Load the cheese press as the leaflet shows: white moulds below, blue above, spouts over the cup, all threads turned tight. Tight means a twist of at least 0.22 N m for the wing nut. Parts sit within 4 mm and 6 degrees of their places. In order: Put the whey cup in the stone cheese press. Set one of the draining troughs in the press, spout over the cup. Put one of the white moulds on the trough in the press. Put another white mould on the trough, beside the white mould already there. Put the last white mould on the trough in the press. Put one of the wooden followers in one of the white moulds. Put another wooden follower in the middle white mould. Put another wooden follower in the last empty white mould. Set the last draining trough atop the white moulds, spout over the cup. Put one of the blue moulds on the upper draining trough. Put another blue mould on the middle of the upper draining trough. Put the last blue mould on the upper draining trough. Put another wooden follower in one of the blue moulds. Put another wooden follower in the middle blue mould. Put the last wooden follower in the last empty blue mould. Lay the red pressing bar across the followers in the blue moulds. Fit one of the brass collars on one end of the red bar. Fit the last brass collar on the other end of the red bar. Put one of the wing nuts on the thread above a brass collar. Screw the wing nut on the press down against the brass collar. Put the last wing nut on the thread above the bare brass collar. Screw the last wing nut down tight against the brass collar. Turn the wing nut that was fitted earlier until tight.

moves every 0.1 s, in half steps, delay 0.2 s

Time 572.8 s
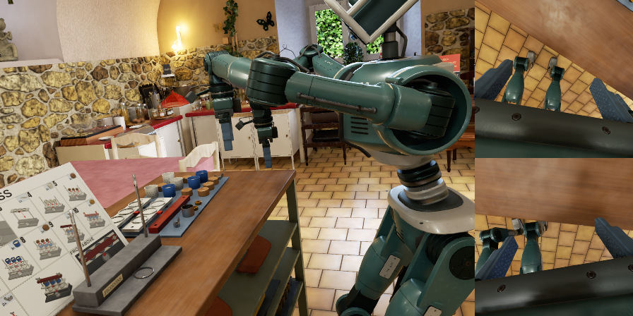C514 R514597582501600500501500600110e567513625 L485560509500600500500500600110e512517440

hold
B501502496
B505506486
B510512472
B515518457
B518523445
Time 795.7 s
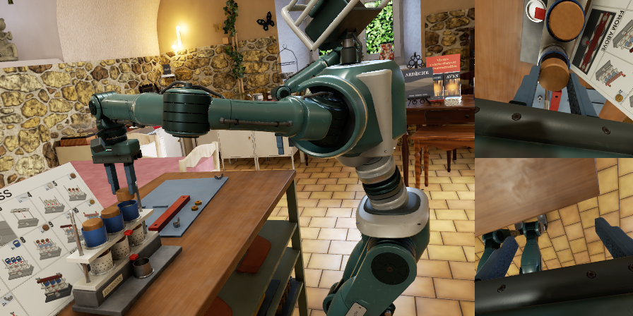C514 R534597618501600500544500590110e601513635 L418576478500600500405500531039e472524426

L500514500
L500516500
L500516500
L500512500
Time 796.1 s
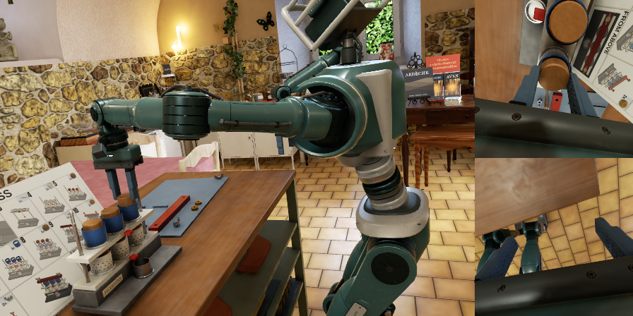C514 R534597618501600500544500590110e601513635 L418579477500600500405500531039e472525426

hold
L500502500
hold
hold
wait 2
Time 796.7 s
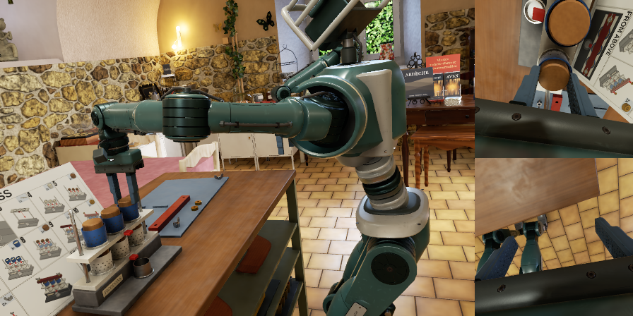C514 R534597618501600500544500590110e601513635 L418581477500600500405500531039e472526425

L499500502
hold
hold
hold
L500502500500500500512
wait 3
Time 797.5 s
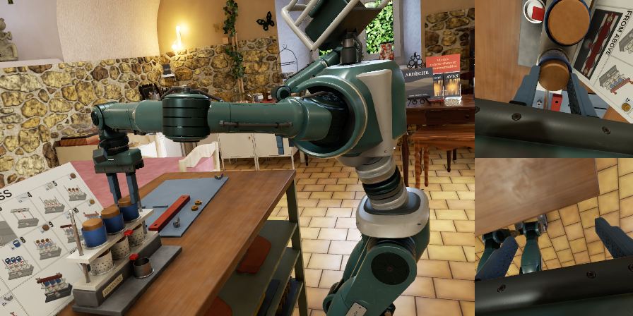C514 R534597618501600500544500590110e601513635 L418581478500600500405500531042e472526426

hold
hold
L501476503
L503454508
L511452535
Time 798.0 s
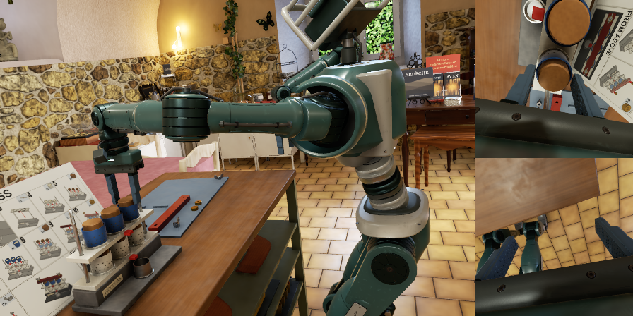C514 R534597618501600500544500590110e601513635 L418581478500600499405500531051e472526426

L520468565
L524498591500498500500
L523526603e478494562
L521544604500498500500e477500570
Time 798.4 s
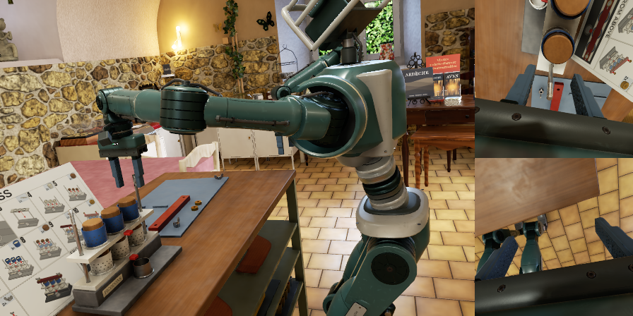C514 R534597618501600500544500590110e601513635 L421573487500600500405500531051e471523430

L518548606500496500500e479504576
L518548606
L516548605503496499500
L517550603
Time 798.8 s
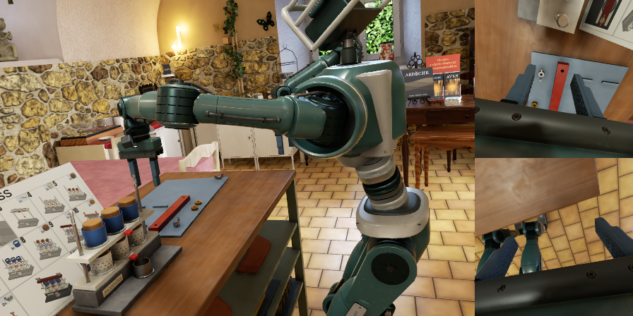C514 R534597618501600500544500590110e602513635 L425582509500600499404500529051e466523444

L517550603502496501500
L517550603
L518550606500496500500
L516550605
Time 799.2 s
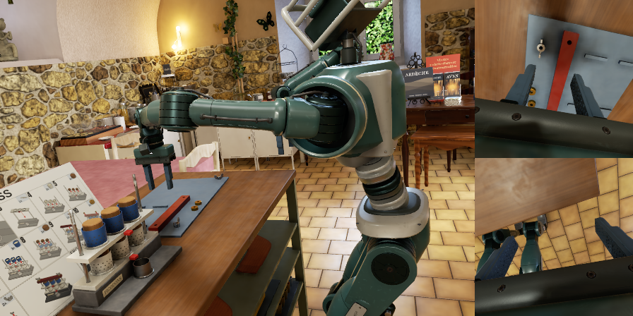C514 R534597618501600500544500590110e601513635 L428591528501600500404501527051e463527462

L517548603502496501500
L516544591
L514536575
L508526553499498502500
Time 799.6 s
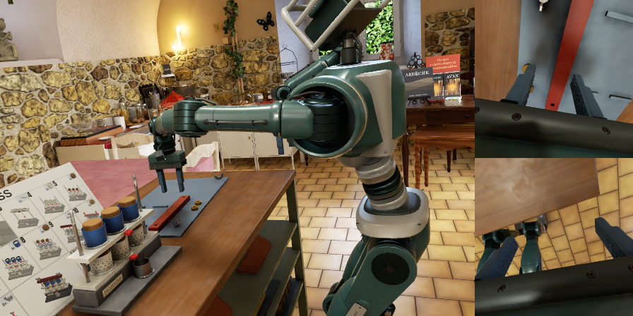C514 R534597618501600500544500590110e601513635 L432601550501600500403501524051e466535484

L505516535
L502508516
hold
hold
